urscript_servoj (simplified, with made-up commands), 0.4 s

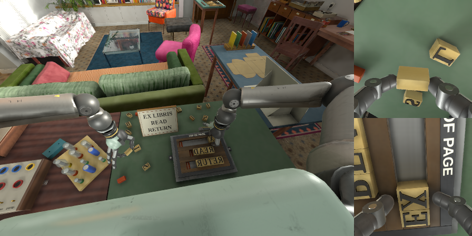R joints 88 56 -111 124 -70 -16 157, 395 -256 55, 3 0 -100, 100 -1 3, 44, tips 0 -32 145, 23 98 133, 0 30 147, -23 98 133. L joints 98 50 -118 121 -65 5 -66, 381 211 85, -17 -12 -98, 71 -71 -4, 33, tips 0 26 145, 23 -91 137, 0 -25 147, -23 -91 137. Torso joints 785. Base. Head -9 54. Camera 126 -10 682, 57 -9 -81, -15 -99 0
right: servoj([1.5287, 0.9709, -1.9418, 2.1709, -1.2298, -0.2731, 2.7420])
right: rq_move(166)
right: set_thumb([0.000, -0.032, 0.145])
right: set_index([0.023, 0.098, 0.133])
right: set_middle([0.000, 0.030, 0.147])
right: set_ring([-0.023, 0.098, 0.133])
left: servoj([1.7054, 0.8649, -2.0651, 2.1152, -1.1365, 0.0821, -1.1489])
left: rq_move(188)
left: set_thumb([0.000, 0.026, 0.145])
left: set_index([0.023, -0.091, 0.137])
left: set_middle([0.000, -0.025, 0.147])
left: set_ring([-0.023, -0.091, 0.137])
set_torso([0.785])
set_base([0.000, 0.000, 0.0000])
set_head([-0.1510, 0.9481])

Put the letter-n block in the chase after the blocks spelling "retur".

right: servoj([1.5566, 0.9828, -1.9239, 2.1785, -1.2492, -0.2389, 2.7584])
right: rq_move(163)
right: set_index([0.023, 0.102, 0.130])
right: set_middle([0.000, 0.031, 0.147])
right: set_ring([-0.023, 0.102, 0.130])
left: servoj([1.6547, 0.5946, -1.9744, 2.0724, -1.1110, 0.0771, -0.7196])
left: rq_move(218)
left: set_thumb([0.000, 0.022, 0.144])
left: set_middle([0.000, -0.019, 0.145])
set_torso([0.789])
set_base([0.000, 0.000, 0.0003])
